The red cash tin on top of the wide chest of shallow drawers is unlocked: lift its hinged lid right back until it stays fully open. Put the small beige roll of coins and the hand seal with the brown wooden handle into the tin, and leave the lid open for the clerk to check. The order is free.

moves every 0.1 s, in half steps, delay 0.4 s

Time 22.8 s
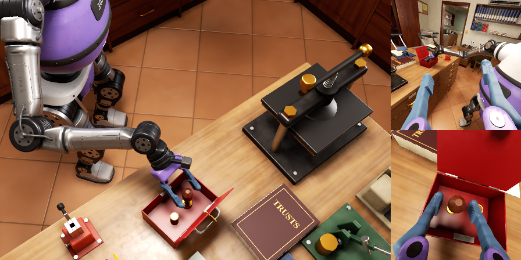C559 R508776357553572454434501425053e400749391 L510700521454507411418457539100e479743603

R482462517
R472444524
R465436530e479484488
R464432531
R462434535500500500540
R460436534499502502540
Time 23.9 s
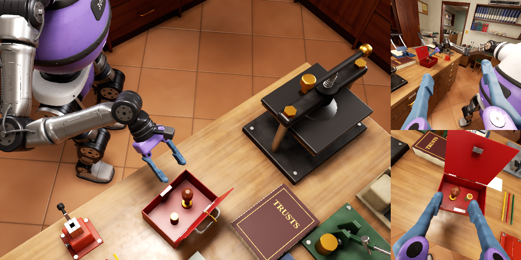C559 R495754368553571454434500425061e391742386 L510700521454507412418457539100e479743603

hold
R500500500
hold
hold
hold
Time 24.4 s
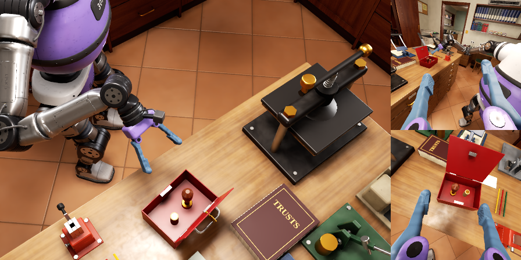C559 R490746372553572454434501425100e390740385 L510700521454507411418457539100e479743603

hold
hold
hold
hold
hold
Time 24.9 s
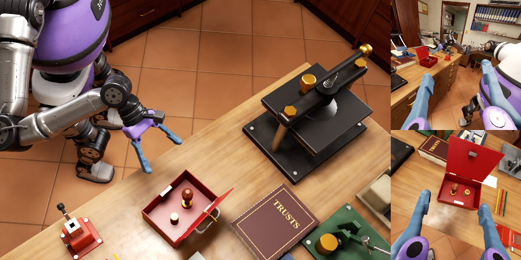C559 R490746372553572454434501425100e390740385 L510700521454507411418457539100e479743603

hold
hold
hold
hold
hold
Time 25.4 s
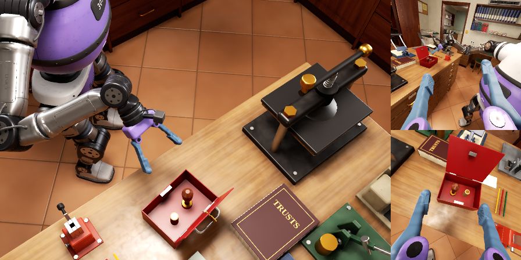C559 R490746372553572454434501425100e390740385 L510700521454507411418457539100e479743603

done
